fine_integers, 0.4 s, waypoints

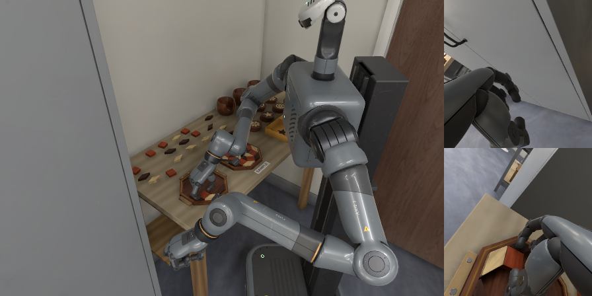R 424 14 18, 1 1 -100, 77 64 2, 22, tips 17 20 108, 26 72 109, 6 45 63, -13 42 57. L 446 364 106, 0 1 -100, -98 -18 -1, 13, tips 17 -26 108, 26 -67 109, 6 -44 74, -13 -40 67. Base. Camera 331 872 868, 2 -80 -59, -100 -1 -1
42391,1422,1839,13283,28364,224,2159,1687,2028,10795,2623,7177,10930,560,4496,6304,-1349,4226,5706,44578,36377,10575,-24036,20059,53,1290,1729,-2602,10772,2579,-6702,10921,560,-4383,7449,-1308,-3997,6661,0,0,0

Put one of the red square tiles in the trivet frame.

43368,554,4074,13657,28196,215,2321,1687,1927,10795,2625,7400,10944,560,4396,6604,-1349,4125,6006,44592,36378,10565,-24037,20059,56,1295,1724,-2611,10771,2532,-6713,10916,560,-4384,7460,-1314,-3996,6672,0,0,-2
